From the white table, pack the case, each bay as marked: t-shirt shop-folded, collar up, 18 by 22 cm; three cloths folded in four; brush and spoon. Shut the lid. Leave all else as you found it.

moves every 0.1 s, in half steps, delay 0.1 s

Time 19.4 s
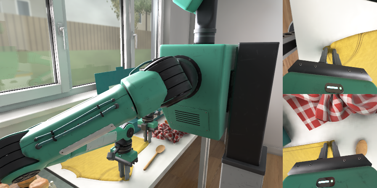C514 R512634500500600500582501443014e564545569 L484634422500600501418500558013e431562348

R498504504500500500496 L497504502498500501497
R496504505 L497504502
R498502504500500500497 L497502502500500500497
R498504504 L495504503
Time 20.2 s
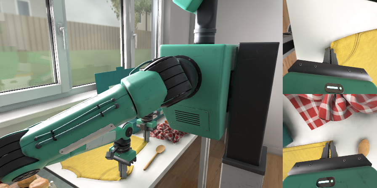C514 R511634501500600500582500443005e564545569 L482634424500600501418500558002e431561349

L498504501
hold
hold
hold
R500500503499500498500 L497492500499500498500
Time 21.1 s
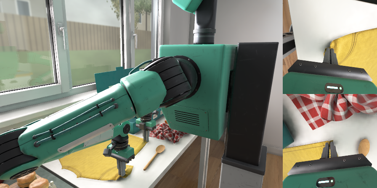C514 R510633502502600499582498443005e564544570 L481630425503600498418503558002e429558349

R497488502496500498500 L489470508495500493500
R497488502496500498500 L484466511495500493500
R495488503497500495500 L480464514495500493500
R495488503497500495500 L478464518494500492500
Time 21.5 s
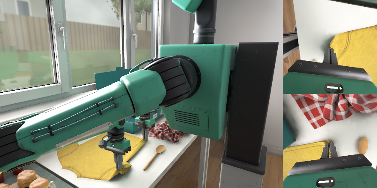C514 R509631502504600496582495443005e564542570 L477623427508600495419510557002e427554350

R493488505497500495500 L474466518493500490500
R493488507497500495500 L467466523493500490500
R490488507497500495500 L462468526493500490500
R489488508495500493500 L457470530493500490500
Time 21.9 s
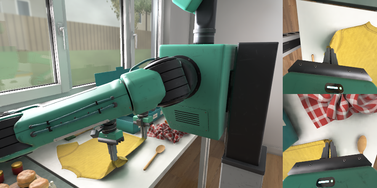C514 R507628504508599494581490443005e563541570 L471615432515598490420518557002e425549353

R487490509495500493500 L454474532491500491500
R487492509495500493500 L451480534491500491500
R487494509495500493500 L449486536493500490500e492488535
R485496510497500495500 L449496536492500489500e492492535
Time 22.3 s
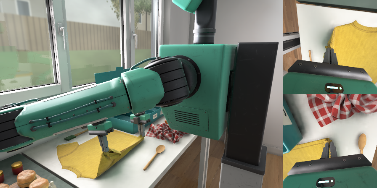C514 R505627506513599490581484443005e562540570 L461611438522596484421527555002e424547358

R485496510497500495500 L448504534492500489500
R487498509495500493500 L451510534493500490500
R487502509495500493500 L454516532491500491500
R490504510495500493500 L457522530491500491500
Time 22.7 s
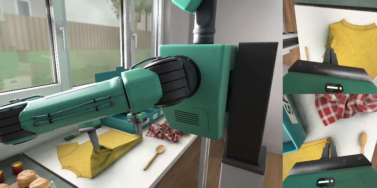C514 R501626508518598487580478444005e560540569 L449612447531592478424538553002e423547368

R491504509497500495500 L461526527494498492500
R492506506497500495500 L467528523494498492500
R492506503497500495500 L472530519494500492500
R495506503497500495500 L475530517495502493500
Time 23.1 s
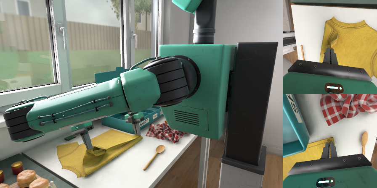C514 R498628510522596484579473445005e558541568 L440618453538588473427547550002e424551377

R496506505498500497500 L480530514495500493500
R497506502498500497500 L482530510495500493500
R497506502498500497500 L487528509495500493500
R498508501498500497500e487502495 L490526507495500496500e507510531
